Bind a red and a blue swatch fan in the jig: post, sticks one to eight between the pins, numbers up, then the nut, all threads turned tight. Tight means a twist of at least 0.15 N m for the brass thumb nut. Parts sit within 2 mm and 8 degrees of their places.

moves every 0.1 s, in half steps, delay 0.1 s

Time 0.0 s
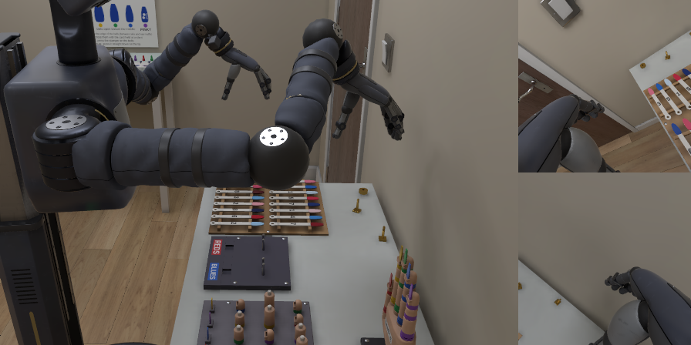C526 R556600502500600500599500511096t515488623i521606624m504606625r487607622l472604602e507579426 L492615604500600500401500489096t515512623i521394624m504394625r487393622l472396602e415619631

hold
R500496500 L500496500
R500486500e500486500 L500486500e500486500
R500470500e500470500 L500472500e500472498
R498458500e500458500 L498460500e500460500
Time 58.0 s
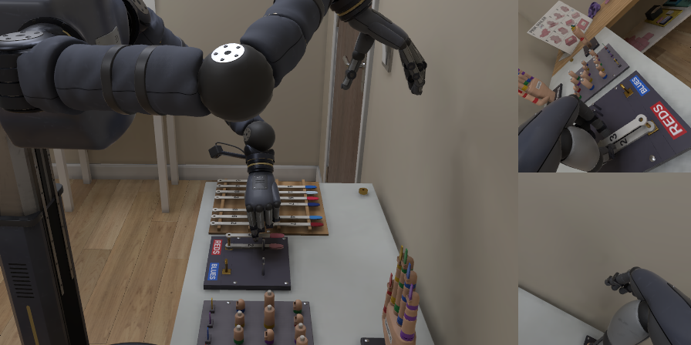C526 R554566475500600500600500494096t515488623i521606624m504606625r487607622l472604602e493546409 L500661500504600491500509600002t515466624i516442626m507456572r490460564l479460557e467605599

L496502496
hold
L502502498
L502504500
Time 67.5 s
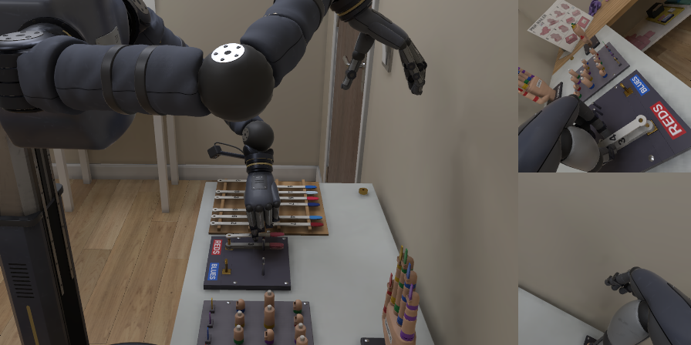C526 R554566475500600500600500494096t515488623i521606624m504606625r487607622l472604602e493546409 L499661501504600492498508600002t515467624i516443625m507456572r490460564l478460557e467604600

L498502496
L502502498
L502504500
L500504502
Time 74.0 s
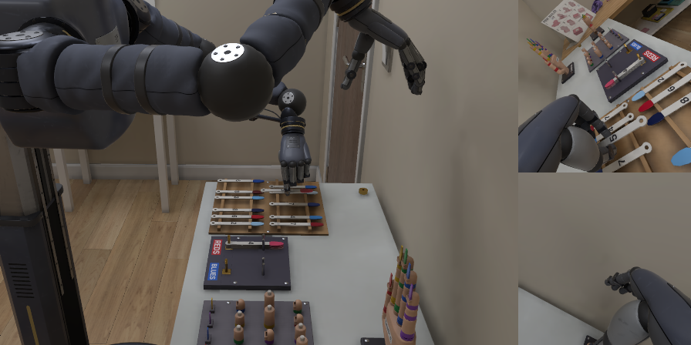C526 R554566475500600500600500494096t515488623i521606624m504606625r487607622l472604602e493546409 L518655541501600492501508600002t515466624i516442626m507456572r490460564l479460557e461589616

L453500404
L453500404
L455500404500500498500
L458502410
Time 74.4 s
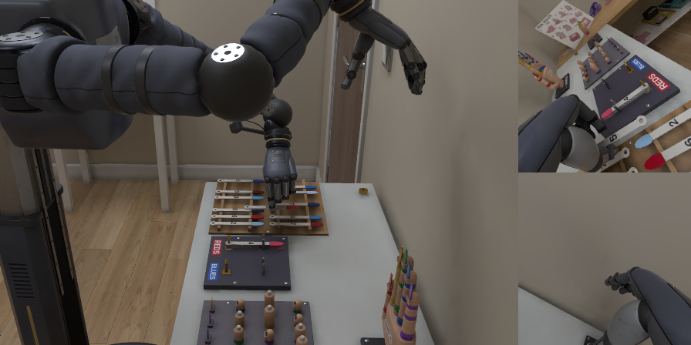C526 R554566475500600500600500494096t515488623i521606624m504606625r487607622l472604602e493546409 L508655519502600492501508600002t515466624i516442626m507456572r490460564l479460557e465595610

L461506420
L472516445
L485522469
L495516489500500498500
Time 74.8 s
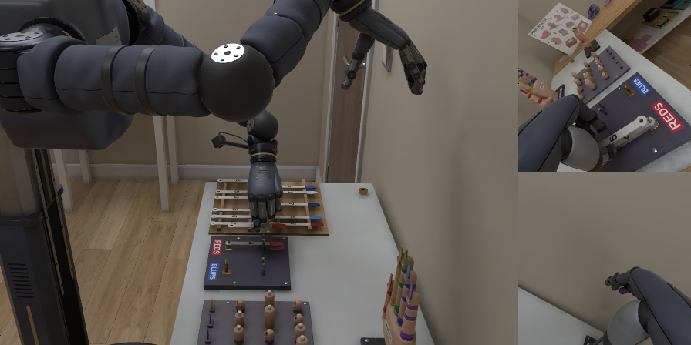C526 R554566475500600500600500494096t515488623i521606624m504606625r487607622l472604602e493546409 L500657502503600492501508600002t515466624i516442626m507456572r490460564l479460557e468602601

L498506496
hold
hold
L500500500498498500500
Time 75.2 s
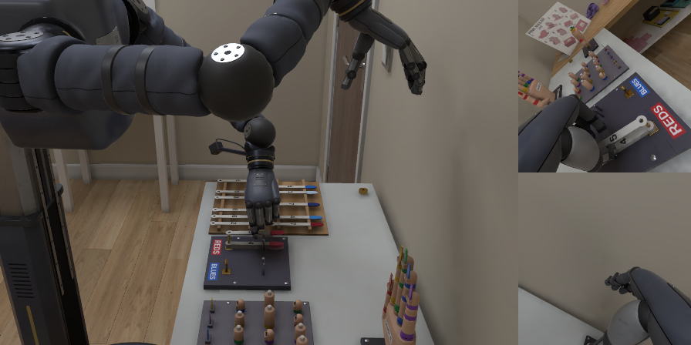C526 R554566475500600500600500494096t515488623i521606624m504606625r487607622l472604602e493546409 L499659501504600492501508600002t515466624i516442626m507456572r490460564l479460557e468603600

L498502498498496500500
L498504498
L500504500
L500506500
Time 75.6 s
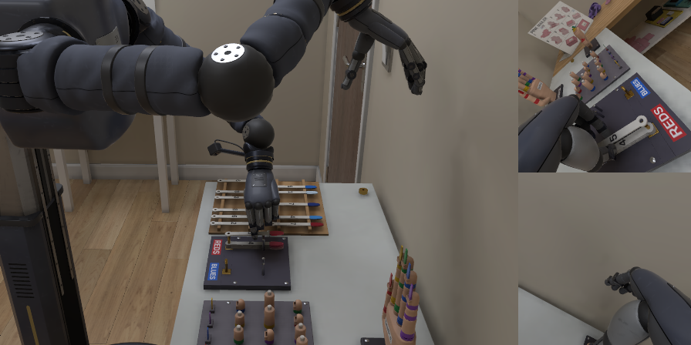C526 R554566475500600500600500494096t515488623i521606624m504606625r487607622l472604602e493546409 L499660500503600491499509600002t515466624i516442626m507456572r490460564l479460557e467604600

L500506500
L500504498
L500502496
L502500500
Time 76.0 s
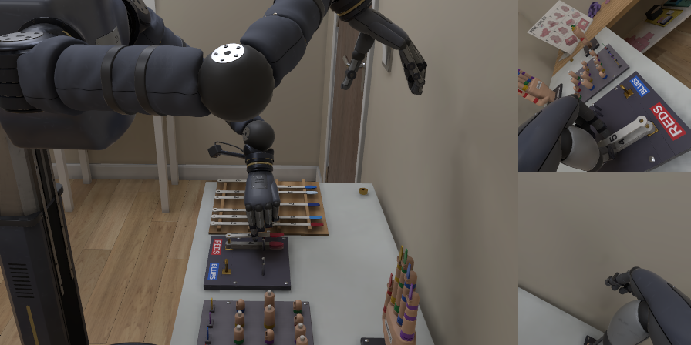C526 R554566475500600500600500494096t515488623i521606624m504606625r487607622l472604602e493546409 L499661500504600491499509600002t515466624i516442626m507456572r490460564l479460557e467604600

L502500504
L500500504
L498502504
L496502500
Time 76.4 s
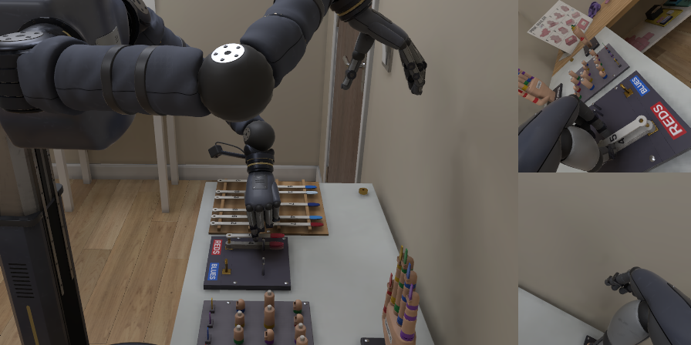C526 R554566475500600500600500494096t515488623i521606624m504606625r487607622l472604602e493546409 L499661500504600491499509600002t515466624i516442626m507456572r490460564l479460557e467604600

L496500496
L498500496
L502502498
L502504500
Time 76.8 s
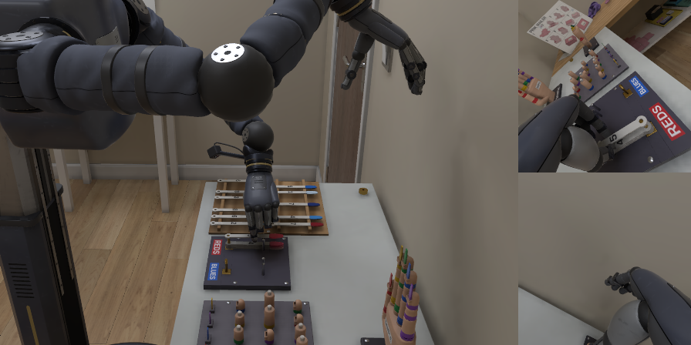C526 R554566475500600500600500494096t515488623i521606624m504606625r487607622l472604602e493546409 L499661500504600491499509600002t515466624i516442626m507456572r490460564l479460557e467604600

L502504502
L502508502500500504500
L502510500501500508500
hold
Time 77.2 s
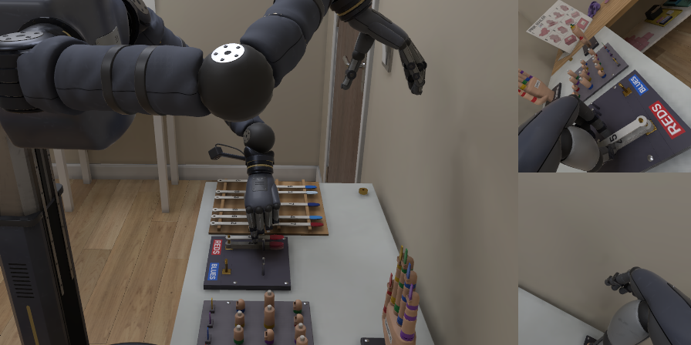C526 R554566475500600500600500494096t515488623i521606624m504606625r487607622l472604602e493546409 L499663500502600491499509600002t515466624i516442626m507456572r490460564l479460557e467604599

hold
L500500500
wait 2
L500506500
L500510500
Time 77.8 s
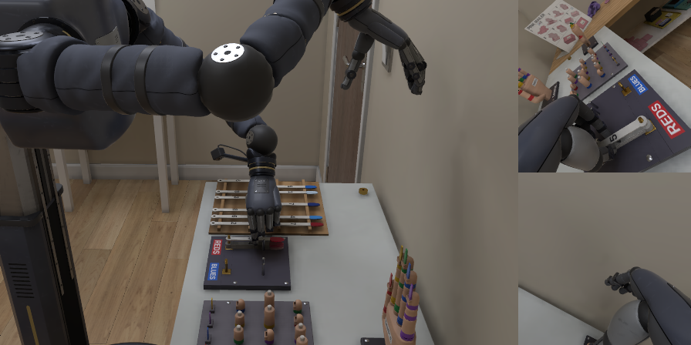C526 R554566475500600500600500494096t515488623i521606624m504606625r487607622l472604602e493546409 L499663500500600491499509600002t515466624i516442626m507456572r490460564l479460557e468605599

L498510500
L498508500500500498500i500502499r500500499
L498506500t500499500i500501500r500500499
L498502500500500498500t500501500i500499500r500500501
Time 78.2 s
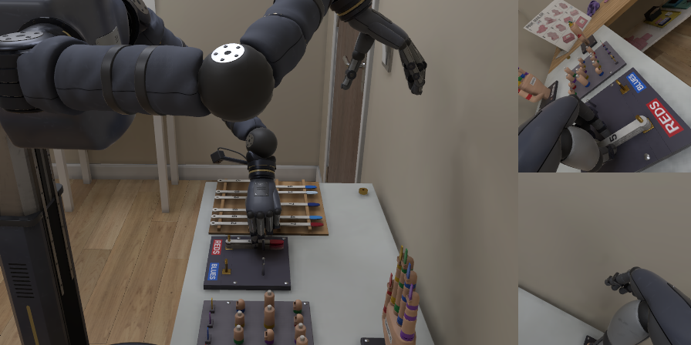C526 R554566475500600500600500494096t515488623i521606624m504606625r487607622l472604602e493546409 L499665500501600491499509600002t515466624i516442626m507456572r490460564l479460557e467605598

Lt500502500i500498500r500500501
L500500500t500504500i500496500
Lt500505500i499495500
Lt500502500i499495500m500500501r500500501l500500501
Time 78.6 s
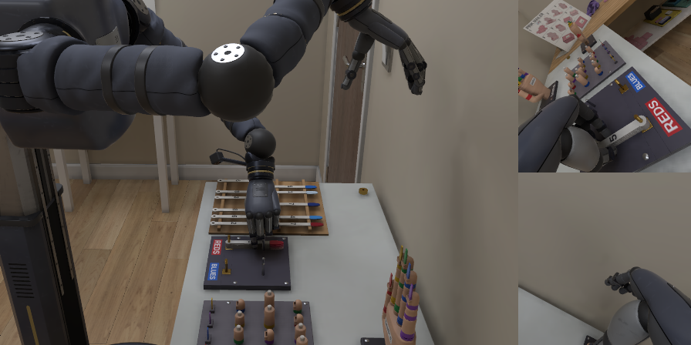C526 R554566475500600500600500494096t515488623i521606624m504606625r487607622l472604602e493546409 L499666500501600491499509600005t515469625i516440626m507456572r490460564l479460557e467605598

Lm500500502l500500502
Lr500500501
Lr500500501
L500498500
L500488500
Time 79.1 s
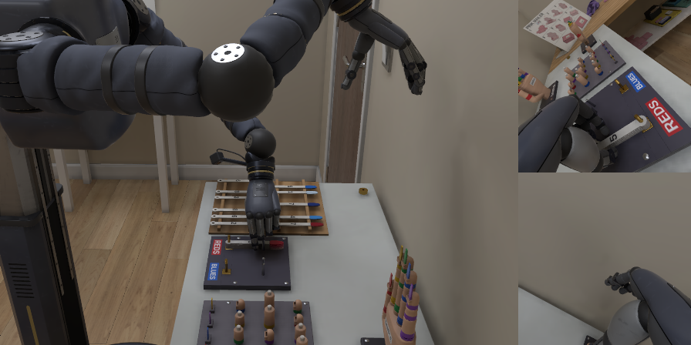C526 R554566475500600500600500494096t515488623i521606624m504606625r487607622l472604602e493546409 L499666500501600491499509600010t515471625i515436626m507456574r490460565l479460559e467605598

L498478504
L491474527
L482474554
L474484579500502502500
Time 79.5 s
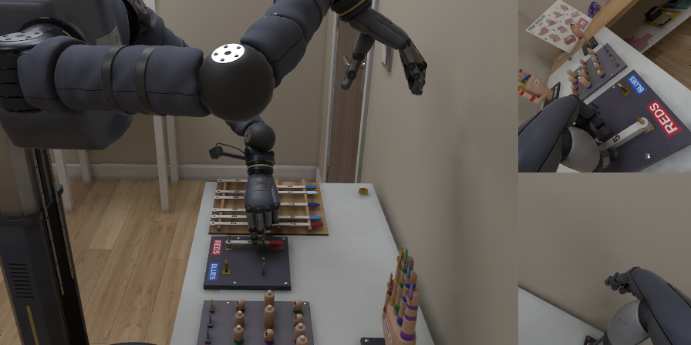C526 R554566475500600500600500494096t515488623i521606624m504606625r487607622l472604602e493546409 L499662503502600491499509600010t515471625i515436626m507456574r490460566l479460559e466603601

L468496594t500498500i500503500e457448571
L468500594500502502500i500502500
L471502586500502502500
L479508563
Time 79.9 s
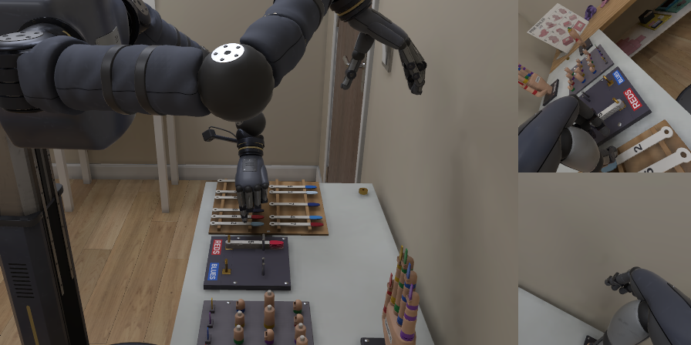C526 R554566475500600500600500494096t515488623i521606624m504606625r487607622l472604602e493546409 L492660522501600491500509600007t515469625i515437626m507456574r490460566l479460559e457593616

L486512542
L494510521
hold
L500500500
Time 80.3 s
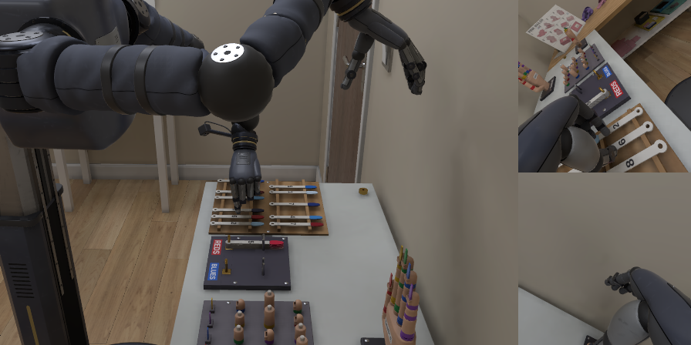C526 R554566475500600500600500494096t515488623i521606624m504606625r487607622l472604602e493546409 L489662532500600491501509600007t515469625i515438626m507456574r490460566l479460559e451587622

hold
L500502500
L500518500
L498532500
L498530500
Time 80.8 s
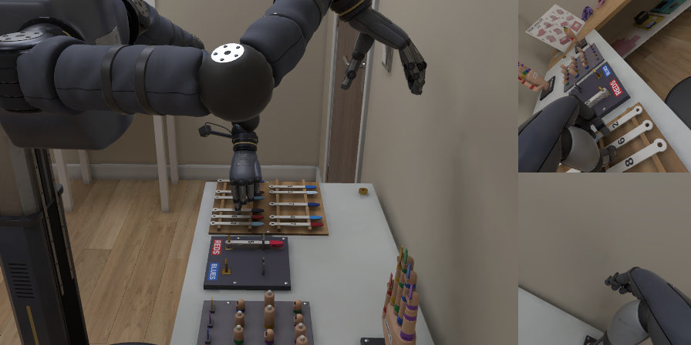C526 R554566475500600500600500494096t515488623i521606624m504606625r487607622l472604602e493546409 L489663532500600491501509600007t515469625i515438626m507456574r490460566l479460559e451588621

L500520498
L500510498500502500500
hold
L500500500500500500500
